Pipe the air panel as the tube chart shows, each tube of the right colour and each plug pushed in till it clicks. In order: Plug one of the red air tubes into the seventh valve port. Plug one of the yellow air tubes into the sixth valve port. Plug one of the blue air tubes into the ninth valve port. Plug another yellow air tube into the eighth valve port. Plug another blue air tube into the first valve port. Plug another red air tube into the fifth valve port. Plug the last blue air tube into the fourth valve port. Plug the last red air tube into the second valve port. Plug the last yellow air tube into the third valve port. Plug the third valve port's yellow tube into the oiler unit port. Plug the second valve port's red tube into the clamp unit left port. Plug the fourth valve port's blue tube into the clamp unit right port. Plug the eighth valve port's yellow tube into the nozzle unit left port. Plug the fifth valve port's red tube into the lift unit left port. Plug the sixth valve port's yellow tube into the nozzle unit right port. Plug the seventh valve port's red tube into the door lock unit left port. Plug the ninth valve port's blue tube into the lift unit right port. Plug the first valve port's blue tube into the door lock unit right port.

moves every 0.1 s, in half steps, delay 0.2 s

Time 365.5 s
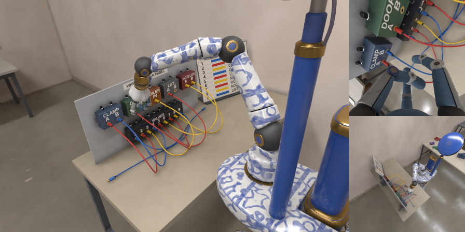C531 R445634489470589534559545433031t500528603i518511647m482510646e544568463

B501538499
B501530500
B501520500
hold
hold
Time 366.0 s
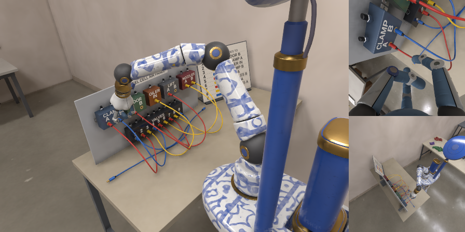C531 R431634476470589534559545433031t500528603i518511647m482510646e530568451

hold
hold
hold
hold
hold
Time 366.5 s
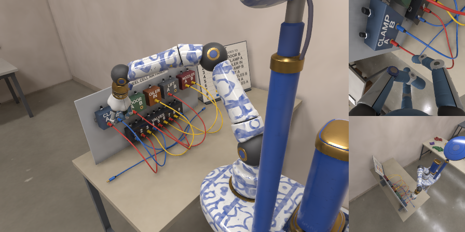C531 R430634475470589534559545433031t500528603i518511647m482510646e530568451

hold
R492500492498490498500
R481502483498480496500
R473504478496474492500
R470504474495468490500
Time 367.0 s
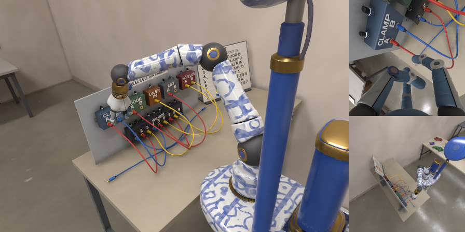C531 R429634474469590532563544436031t500528603i518511647m482510646e529569452

R468506472496464492500
R470510474496464492500
R475514477495464490500
R477518479495464490500
R479522481497464490500
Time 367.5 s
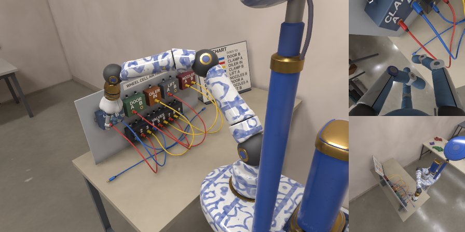C531 R421637467469593518583536457031t500528603i518511647m482510646e521577457

R483526485497464490500
R485532489499466490500
R489536491499466490500
R492538492501464490500
R494542496501464490500
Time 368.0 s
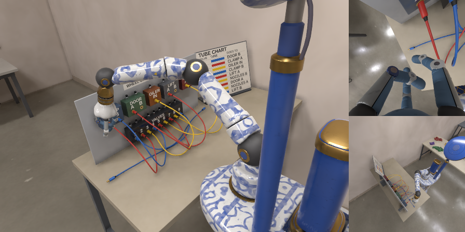C531 R416644462475597507596526486031t500528603i518511647m482510646e513586460

R496544496501466490500
R498546498501466490500
R498546498503464490500
R496546498503464490500
R496546496501466490500
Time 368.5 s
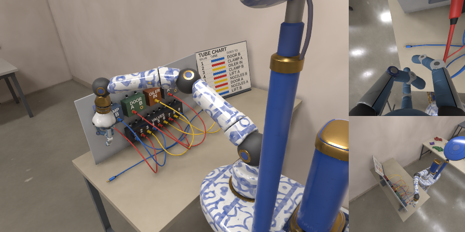C531 R415655461483598501597517515031t500528603i518511647m482510646e508593461

R498546496501466490500
R498546498503464490500
R496546496503464490500
R496558496501466490500
R498570496502470492500
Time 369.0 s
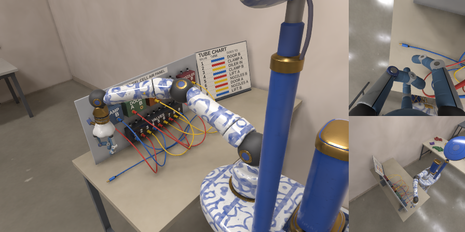C531 R415669460494600499586506551031t500528603i518511647m482510646e500604460

R498582500502480494500
R498586500502490498500
R498572500502496500500
R500548500
R502524500
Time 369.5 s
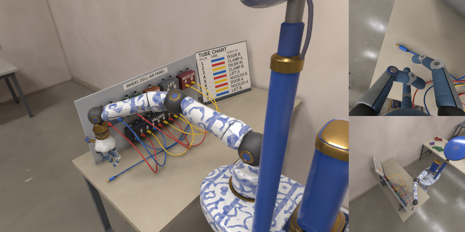C531 R414690459500600500575500567031t500528603i518511647m482510646e495615461

hold
R500500500
hold
hold
hold
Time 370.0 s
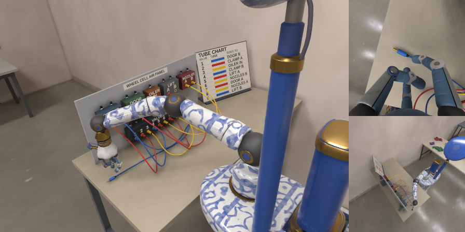C531 R414694459500600500574500567031t500528603i518511647m482510646e495617461

hold
R504518502
R506536504
R506540504
R504532500
R502528500
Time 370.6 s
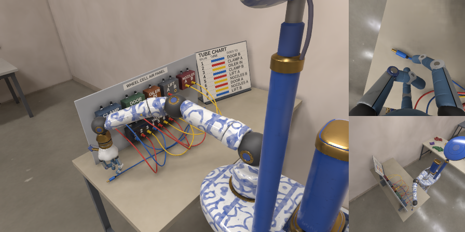C531 R415699460500600500575500567031t500528603i518511647m482510646e495619462

R500524500
R500512500500502500500
hold
hold
Ri500500501
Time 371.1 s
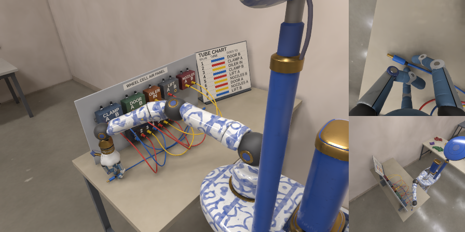C531 R415705460500600500575500566031t500528603i518510646m482510646e495621462

Rm508496501
Ri497498501m514492494
R500502500i486492494m515491492
Ri484491491m515491490
Rm513493492
Ri490495494m513495493
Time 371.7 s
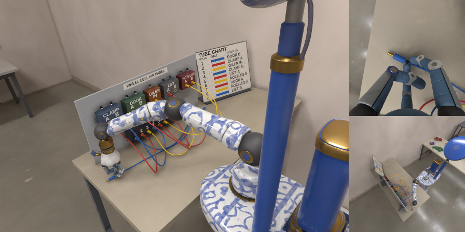C531 R415705460500600500575500566015t500528603i511505644m495501640e495622462

Ri488496493m514497492
Ri487496492m516498490
Rt500500497i487496492m517500488
Ri486495492m519501487
Rm519502487
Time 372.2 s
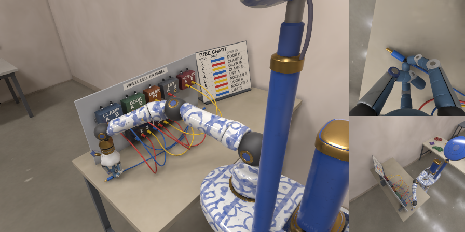C531 R415705460500600500575500566013t500528603i513502643m498498639e495622462

hold
hold
R519482491
R541464482500498500500
R567462476500492500500
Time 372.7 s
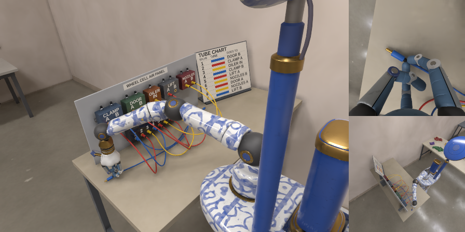C531 R417704459500600500575500566013t500528600i513502643m499498639e496620463

R585472473500484500500
R597484476498480498500
R603496478498478498500e572462540
R605502482500482498500e572466534
R607502484500486498500
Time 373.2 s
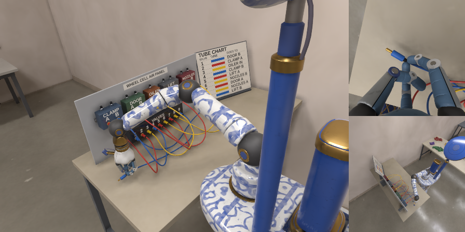C531 R439698453499600500565501576013t500528600i513502643m499498638e513605473

R605500484
R603500484498496498500
R591500475494492500500
R572500464488486503500
R528498458484482507500
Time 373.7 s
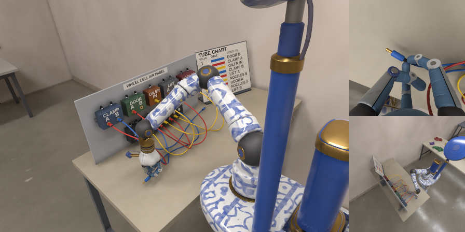C531 R466698447498600499558502581013t500528600i513502643m499498638e532595478

R487500457481478509500
R470510462484482507500e487542519
R472520470488488505500
R479526477494492504500
R487528485
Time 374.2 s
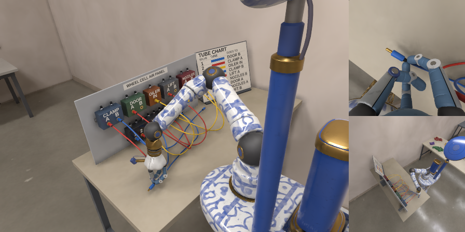C531 R465700437493599485544516588013t500528600i513502643m499498638e533601482

R494518492
hold
hold
hold
hold
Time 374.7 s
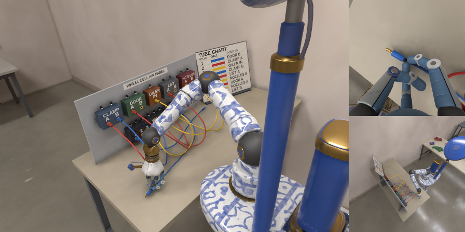C531 R463704435492598484543517589013t500528600i513502643m499498638e530604482

hold
Rt500500502i507504499m488507505
Rt500499500
Rt500500499i507504499m488507505
Ri506506502m487507505
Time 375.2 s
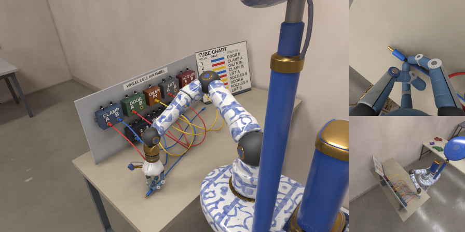C531 R463704435492598484543517589019t500528601i517504642m493503641e530604482

Ri501505503m491506504
Rt500500501i499503504m495504503
Ri497501502
Rt500500502
Ri498500500m500501500
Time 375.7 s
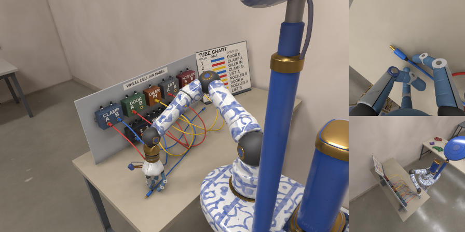C531 R463704435492598484543517589032t500528600i520510646m482510646e530604482

Rm500502500
Rt500500501m501503500
hold
R500494500m500502501
R502472500m499500501
R504446498498500500500m499499500
R518430495488504505500m500498500
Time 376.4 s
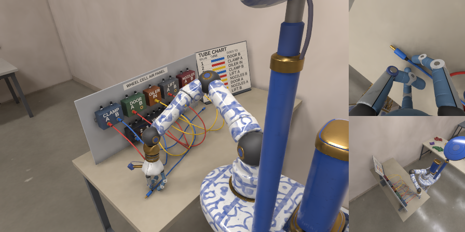C531 R463701435492598484543517589031t500528602i518510646m482513647e531602482

R535428490479506509500
R547442489473508514500m500499500
R551460489469508516500
R544478499465508518500
R531492512465508518500
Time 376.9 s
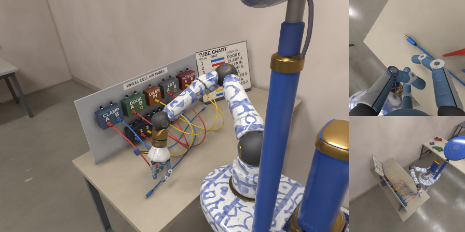C531 R472685432481593468545537581031t500528602i518510646m482511647e554600485

R514510529465508518500
R499526542467508520500
R477546543471508518500
R458556537477508513500
R455550519487504509500
